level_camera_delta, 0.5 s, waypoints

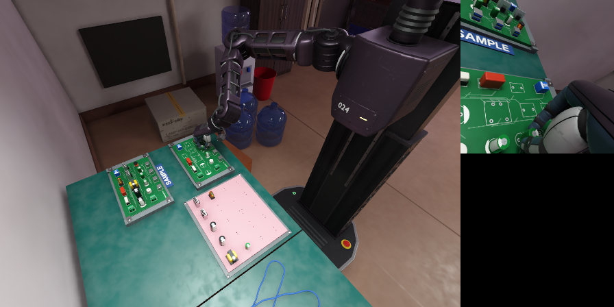R -102 611 615, -3 100 3, -98 -3 22, 2, tips 13 28 105, 13 49 106, 6 38 53, -8 36 47, -18 35 42. Base. Camera 640, 1 73 69, 100 -1 0

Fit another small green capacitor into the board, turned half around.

R500495500499501500498t501512496i502489496m500500500r500500500l500500500 B500500500
